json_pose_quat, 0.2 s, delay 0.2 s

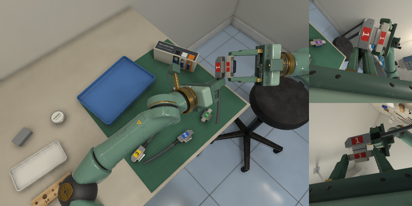R 689 17 1049, -5 100 5, -81 0 -59, 59. L 668 52 1004, 54 -79 -27, -48 -56 67, 12. Camera 335 233 1526, 46 1 -89, -2 -100 -2
{"right": {"position": [0.689, 0.017, 1.049], "rotation": [0.640, -0.620, 0.297, 0.343], "gripper": 0.059}, "left": {"position": [0.668, 0.052, 1.004], "rotation": [0.462, 0.794, -0.078, 0.387], "gripper": 0.012}}

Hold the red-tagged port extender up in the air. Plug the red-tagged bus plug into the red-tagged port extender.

{"right": {"position": [0.690, 0.018, 1.048], "rotation": [0.640, -0.621, 0.298, 0.342], "gripper": 0.049}, "left": {"position": [0.661, 0.044, 1.018], "rotation": [0.457, 0.785, -0.113, 0.403], "gripper": 0.000}}
